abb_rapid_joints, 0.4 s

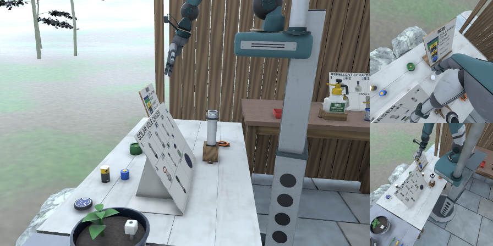R joints -11 22 141 0 76, 424 107 413, -2 59 -81, 50 -69 -52, 96, tips 15 -12 123, 21 106 124, 4 106 125. Torso joints 980. Base. Camera -69 1208 561, 34 -89 -31, -93 -36 1
MoveAbsJ [-10.9,22.3,140.8,-0.2,76.0], vmax, fine, tool0;
g_MoveTo 96.0;
Set_thumb [15.0,-12.0,123.1];
Set_index [21.2,105.7,124.2];
Set_middle [4.1,106.3,125.3];
Set_torso [980.3];
Set_base [0.0,0.0,0.0];

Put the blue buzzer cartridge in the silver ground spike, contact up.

MoveAbsJ [-10.9,22.1,140.9,-0.3,76.0], vmax, fine, tool0;
Set_thumb [15.0,-11.9,123.1];
Set_index [21.2,105.6,124.3];
Set_middle [4.0,106.2,125.3];
Set_base [45.5,3.1,8.0];
